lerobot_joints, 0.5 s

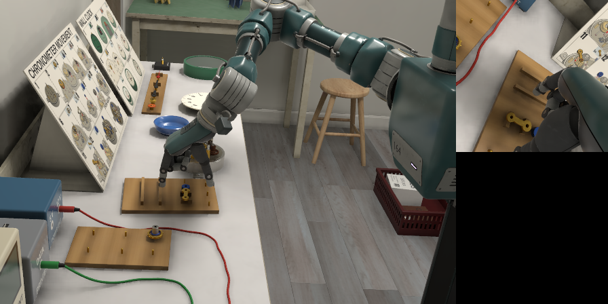R joints 108 45 -115 120 62 -74 88, 508 -122 57, -11 -5 -99, 98 -15 -10, 58, tips 15 -3 125, 15 97 126, 6 43 74, -10 40 65, -21 40 59. Torso joints 642. Camera 600 920 623, -15 -89 -43, -99 13 8
{"j1.pos": 108.0, "j2.pos": 45.1, "j3.pos": -114.9, "j4.pos": 119.7, "j5.pos": 62.4, "j6.pos": -73.7, "j7.pos": 87.6, "grip.pos": 61, "thumb_x.pos": 15.4, "thumb_y.pos": -3.4, "thumb_z.pos": 125.2, "index_x.pos": 15.0, "index_y.pos": 96.5, "index_z.pos": 126.2, "middle_x.pos": 6.5, "middle_y.pos": 43.4, "middle_z.pos": 73.7, "ring_x.pos": -10.0, "ring_y.pos": 40.3, "ring_z.pos": 65.2, "little_x.pos": -21.5, "little_y.pos": 39.6, "little_z.pos": 58.9, "t1.pos": 641.9}

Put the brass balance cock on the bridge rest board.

{"j1.pos": 109.1, "j2.pos": 33.5, "j3.pos": -118.3, "j4.pos": 117.8, "j5.pos": 60.4, "j6.pos": -85.3, "j7.pos": 89.8, "grip.pos": 50, "thumb_x.pos": 15.3, "thumb_y.pos": 3.8, "thumb_z.pos": 124.4, "index_x.pos": 14.9, "index_y.pos": 89.9, "index_z.pos": 125.4, "middle_x.pos": 6.5, "middle_y.pos": 43.4, "middle_z.pos": 74.7, "ring_x.pos": -10.0, "ring_y.pos": 40.3, "ring_z.pos": 66.7, "little_x.pos": -21.4, "little_y.pos": 38.6, "little_z.pos": 59.1, "t1.pos": 643.4}
